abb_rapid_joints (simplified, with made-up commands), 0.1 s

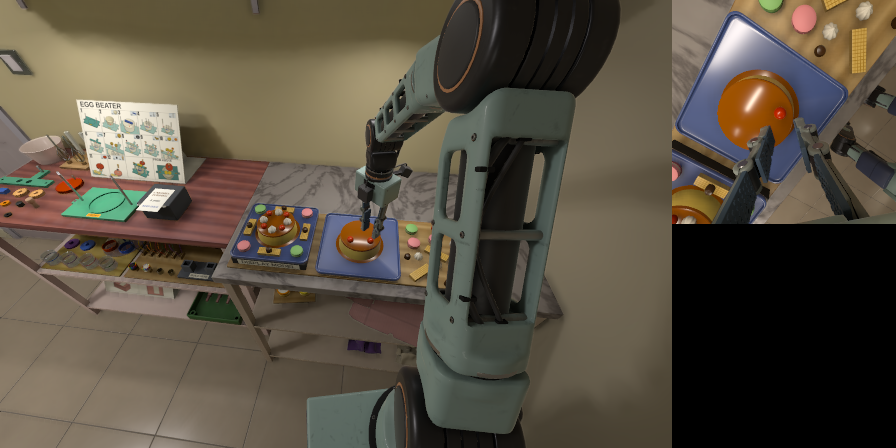R joints 11 28 10 106 -6 47 56, 502 -23 139, 0 0 -100, -81 -59 0, 29. Torso joints 378. Base. Camera 0 127 694, 69 -7 -72, -10 -99 0
MoveAbsJ [10.8,27.8,9.9,106.3,-6.1,46.6,56.4], v10, fine, tool0;
g_MoveTo 29.4;
Set_torso [377.7];
Set_base [0.0,0.0,0.0];

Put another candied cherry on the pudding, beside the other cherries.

MoveAbsJ [16.5,26.4,8.9,109.0,-5.5,45.4,49.6], v400, fine, tool0;
Set_base [0.1,0.1,0.0];
